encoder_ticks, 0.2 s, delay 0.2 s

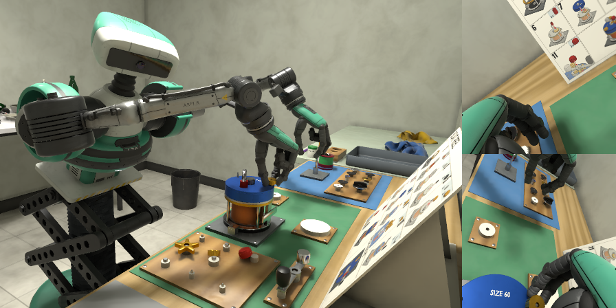R joints 122 31 -84 82 105 -66 -14, 633 -11 115, 0 -1 -100, 42 91 -1, 14, tips 14 32 124, 24 60 125, 5 61 125, -10 40 60, -21 40 54. L joints 138 58 -100 103 77 -75 52, 636 235 132, 0 0 -100, -100 -9 0, 29, tips 15 -24 124, 24 -69 125, 6 -69 125, -10 -40 66, -22 -40 59. Torso joints 69. Base. Camera 923 -683 356, -49 83 -25, 85 52 5
3437,2397,1088,2979,3238,1299,1887,14,14,32,124,24,60,125,5,61,125,-10,40,60,-21,40,54,3622,2705,913,3225,2925,1196,2645,29,15,-24,124,24,-69,125,6,-69,125,-10,-40,66,-22,-40,59,69,0,0,2048

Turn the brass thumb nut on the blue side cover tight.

3568,2377,946,3121,2958,1272,2648,0,19,63,111,21,44,119,5,49,119,-10,41,57,-21,40,52,3621,2705,911,3225,2923,1198,2645,29,15,-24,125,24,-69,125,6,-69,126,-10,-40,66,-21,-39,58,70,0,0,2048
